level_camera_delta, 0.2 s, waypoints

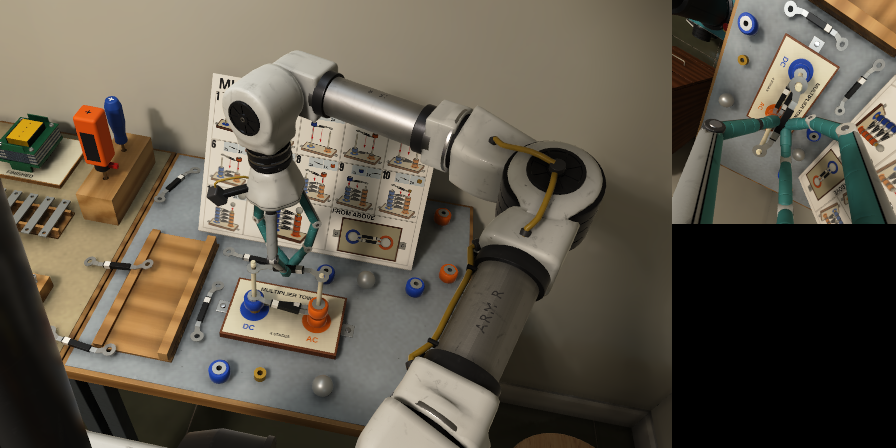R -12 730 573, 15 99 -9, 18 6 98, 5, tips 0 -12 199, 5 5 197, -4 5 198. Base. Camera 870, 6 74 67, 100 -9 0

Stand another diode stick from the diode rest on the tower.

R500504500500499499501t500517494i487489493m514487492 B500500500
